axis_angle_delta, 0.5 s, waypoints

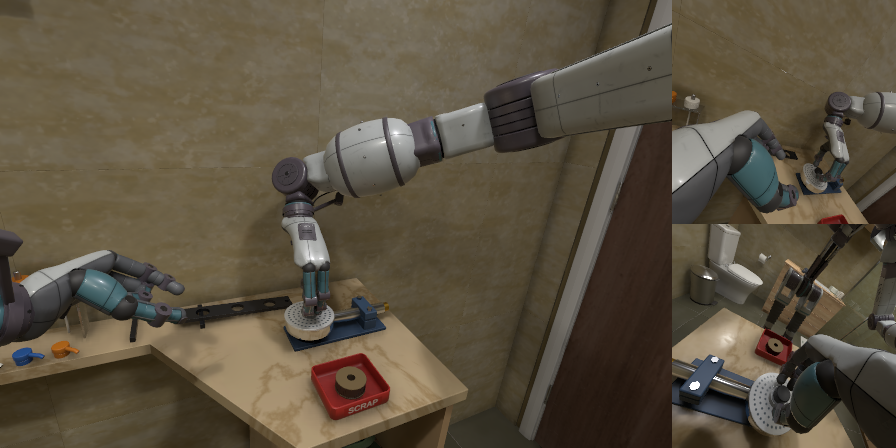R 624 -173 88, 1 2 -100, -94 35 0, 32, tips 21 32 153, 34 84 154, 9 85 154. L 577 91 192, -13 -86 -50, -98 18 -4, 29, tips 22 -24 153, 22 -92 155, 8 -54 93. Base. Camera 98 157 476, 76 -56 -33, -57 -82 6

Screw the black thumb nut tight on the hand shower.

right position: 0.1 0.1 0.1; rotation: -0.03 0.00 1.00 47.5; gripper: 3.1; thumb: 0.0 0.1 0.0; index: 0.0 -0.1 0.0; middle: 0.0 -0.1 -0.1
left position: 0.0 0.0 0.1; rotation: -0.36 -0.90 0.24 0.1; gripper: 2.9; thumb: 0.1 0.0 0.0; index: 0.0 0.0 0.0; middle: 0.0 0.0 0.0
base: 0.0 0.0 0.0
